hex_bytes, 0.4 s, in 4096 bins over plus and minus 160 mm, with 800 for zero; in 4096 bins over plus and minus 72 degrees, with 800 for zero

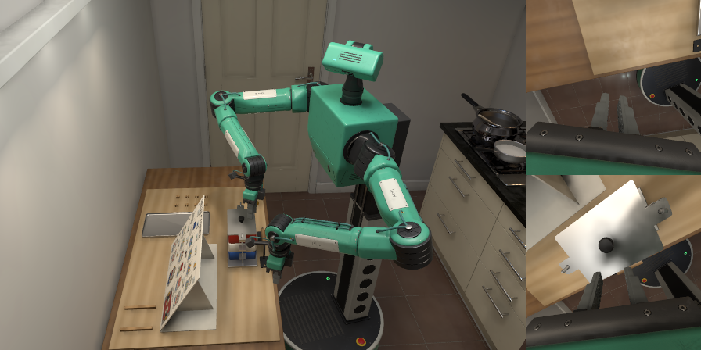R -20 1094 1301, -3 100 -9, 29 10 95, 34. L 69 1066 948, 0 100 0, 31 0 95, 14. Base. Camera 1308, 1 57 82, 100 -2 0

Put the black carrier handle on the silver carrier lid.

63D8929099068C4BA8B18800800800800800800DF5800800800
